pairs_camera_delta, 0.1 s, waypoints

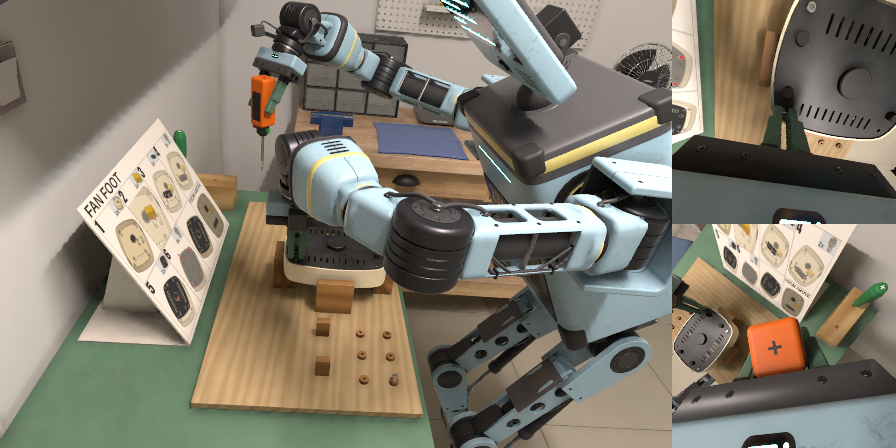R -166 -266 1117, -42 91 4, -77 -38 52, 42. L -75 51 948, -8 81 58, 100 6 6, 8. Base. Camera 1450, 9 -86 -50

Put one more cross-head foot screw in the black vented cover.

R: position x=+0 y=-2 z=+0 grip=-10 | L: position x=-1 y=+6 z=+3 rotation rx=-0.1 ry=+0.2 rz=+0.5 grip=-8 | base forward=+0 left=+0 turn_left=+0.0
